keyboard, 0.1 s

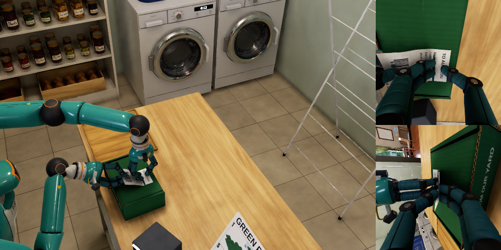R -231 1078 969, 82 49 30, -43 87 -26, 0, tips 0 -7 145, 12 8 146, -12 6 147. L -159 1099 999, 0 100 0, 90 0 44, 9, tips 0 13 144, 12 -13 146, -12 -13 146. Base. Camera 2044, 0 65 76, 100 0 0

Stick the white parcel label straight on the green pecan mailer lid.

L> middle 0 1 0
